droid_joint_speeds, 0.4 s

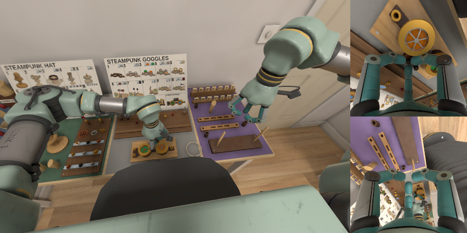R joints 97 65 -78 133 -120 126 74, 344 -290 1034, 0 0 -100, -67 74 0, 16, tips 0 -16 132, 14 8 132, -14 8 133. L joints 81 20 -101 115 -133 97 -127, 392 40 837, 0 0 -100, -97 24 0, 14, tips 0 14 131, 14 -8 133, -13 -8 133. Torso joints 361. Base. Head -8 52. Camera 100 -12 1388, 61 -9 -79, -14 -99 0

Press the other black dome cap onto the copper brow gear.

[0.00, 0.00, 0.00, 0.00, 0.00, 0.00, 0.00, 0.89, 0.000, 0.000, 0.000, 0.000, 0.000, 0.000, 0.000, 0.000, 0.000, 0.11, 0.07, 0.05, 0.00, 0.12, 0.03, -0.09, 0.88, 0.000, 0.004, 0.001, 0.000, 0.000, 0.000, 0.000, 0.000, 0.000, 0.000, 0.000, 0.000, 0.000, 0.00, 0.00]
